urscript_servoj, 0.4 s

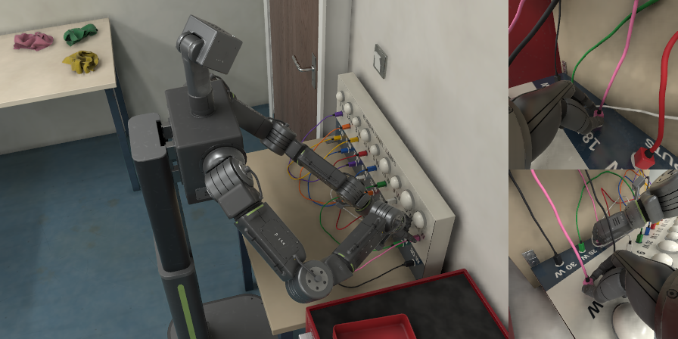R joints 32 47 -41 99 51 -54 -80, 574 -247 171, 72 -29 -64, -1 91 -42, 1, tips 16 30 104, 13 50 105, 6 38 53, -8 36 47, -18 35 43. L joints 45 -2 -74 58 17 -45 -44, 570 -89 56, 71 29 -64, 1 91 42, 1, tips 14 -29 104, 14 -49 105, 6 -38 52, -9 -36 47, -18 -35 42. Torso joints 844. Base. Camera -56 -1212 1440, 14 73 -67, 97 -24 -6
servoj([0.5520, 0.8243, -0.7193, 1.7267, 0.8950, -0.9416, -1.3954]) # right
rq_move(252) # right
set_thumb([0.016, 0.030, 0.104]) # right
set_index([0.013, 0.050, 0.105]) # right
set_middle([0.006, 0.038, 0.053]) # right
set_ring([-0.008, 0.036, 0.047]) # right
set_little([-0.018, 0.035, 0.043]) # right
servoj([0.7837, -0.0285, -1.2960, 1.0175, 0.3050, -0.7933, -0.7673]) # left
rq_move(250) # left
set_thumb([0.014, -0.029, 0.104]) # left
set_index([0.014, -0.049, 0.105]) # left
set_middle([0.006, -0.038, 0.052]) # left
set_ring([-0.009, -0.036, 0.047]) # left
set_little([-0.018, -0.035, 0.042]) # left
set_torso([0.844])
set_base([0.000, 0.000, 0.0000])

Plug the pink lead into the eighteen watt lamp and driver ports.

servoj([0.5412, 0.8301, -0.7155, 1.7450, 0.8745, -0.9378, -1.3767]) # right
rq_move(255) # right
set_thumb([0.016, 0.038, 0.101]) # right
set_index([0.015, 0.041, 0.102]) # right
set_little([-0.018, 0.034, 0.043]) # right
servoj([0.7762, -0.0225, -1.2965, 1.0362, 0.2822, -0.7989, -0.7536]) # left
rq_move(255) # left
set_thumb([0.015, -0.050, 0.094]) # left
set_index([0.017, -0.028, 0.094]) # left
set_middle([0.006, -0.038, 0.054]) # left
set_little([-0.018, -0.034, 0.044]) # left
set_base([0.000, 0.000, -0.0003])
